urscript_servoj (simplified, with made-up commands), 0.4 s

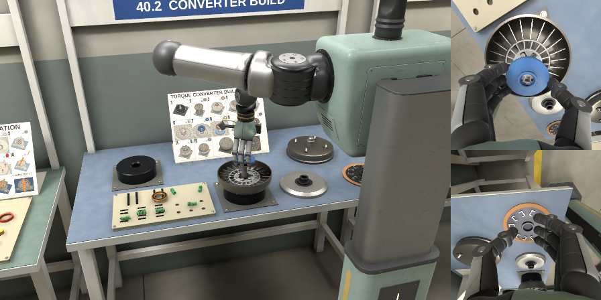R joints 99 70 -120 119 -65 -1 -44, 400 -329 123, -3 14 -99, -100 -1 3, 27, tips 0 -23 145, 23 22 146, 0 21 146, -23 22 146. L joints 98 55 -115 127 -74 -7 -49, 392 260 145, -2 2 -100, 87 -50 -2, 70, tips 0 47 145, 23 -37 147, 0 -41 146, -23 -32 146. Torso joints 845. Base. Camera -803 591 827, 86 -19 -47, -22 -97 -2
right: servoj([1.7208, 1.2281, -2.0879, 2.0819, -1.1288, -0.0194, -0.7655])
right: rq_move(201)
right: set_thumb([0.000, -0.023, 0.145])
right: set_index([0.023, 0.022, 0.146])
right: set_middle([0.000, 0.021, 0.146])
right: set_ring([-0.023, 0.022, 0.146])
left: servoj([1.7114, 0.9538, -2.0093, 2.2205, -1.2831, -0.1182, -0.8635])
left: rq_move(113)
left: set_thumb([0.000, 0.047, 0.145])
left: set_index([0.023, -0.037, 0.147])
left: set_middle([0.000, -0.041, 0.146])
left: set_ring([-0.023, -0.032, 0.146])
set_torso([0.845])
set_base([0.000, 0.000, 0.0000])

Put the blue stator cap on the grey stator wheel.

right: rq_move(200)
left: servoj([1.6426, 0.9372, -2.0298, 2.1756, -1.2335, -0.1791, -0.8966])
left: rq_move(142)
left: set_thumb([0.000, 0.035, 0.144])
left: set_index([0.023, -0.031, 0.146])
left: set_middle([0.000, -0.035, 0.146])
left: set_ring([-0.023, -0.027, 0.146])
set_base([0.000, 0.000, -0.0002])
